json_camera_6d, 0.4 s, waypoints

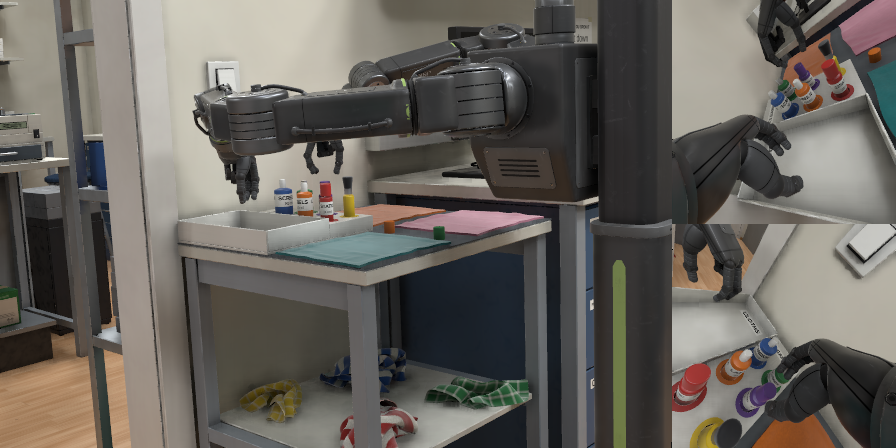R -22 -116 1813, 3 99 16, -92 -4 39, 37, tips 12 15 105, 20 64 105, 5 64 105, -8 34 55, -18 33 50. L -173 -55 1679, 5 99 15, -20 16 -97, 35, tips 13 -15 104, 20 -63 105, 5 -63 105, -8 -34 55, -18 -33 50. Base. Camera 1095, -5 -99 -15
{"right": {"position": [-0.022, -0.116, 1.813], "rotation": [-0.396, 0.160, -0.904, -0.918, -0.041, 0.395], "gripper": 0.037, "thumb": [0.012, 0.015, 0.105], "index": [0.020, 0.064, 0.105], "middle": [0.005, 0.064, 0.105], "ring": [-0.008, 0.034, 0.055], "little": [-0.018, 0.033, 0.050]}, "left": {"position": [-0.173, -0.055, 1.679], "rotation": [0.978, -0.017, -0.207, -0.202, 0.160, -0.966], "gripper": 0.035, "thumb": [0.013, -0.015, 0.104], "index": [0.020, -0.063, 0.105], "middle": [0.005, -0.063, 0.105], "ring": [-0.008, -0.034, 0.055], "little": [-0.018, -0.033, 0.050]}, "base": [0.000, 0.000, 0.000]}

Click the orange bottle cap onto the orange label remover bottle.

{"right": {"position": [0.092, -0.122, 1.741], "rotation": [-0.404, 0.162, -0.900, -0.914, -0.020, 0.406], "gripper": 0.036, "thumb": [0.012, 0.015, 0.105], "index": [0.020, 0.064, 0.105], "middle": [0.005, 0.064, 0.105], "ring": [-0.008, 0.033, 0.055], "little": [-0.017, 0.033, 0.050]}, "left": {"position": [-0.173, -0.055, 1.679], "rotation": [0.978, -0.016, -0.207, -0.202, 0.160, -0.966], "gripper": 0.035, "thumb": [0.013, -0.015, 0.104], "index": [0.020, -0.063, 0.105], "middle": [0.005, -0.064, 0.105], "ring": [-0.009, -0.034, 0.056], "little": [-0.017, -0.033, 0.049]}, "base": [0.000, 0.000, 0.000]}
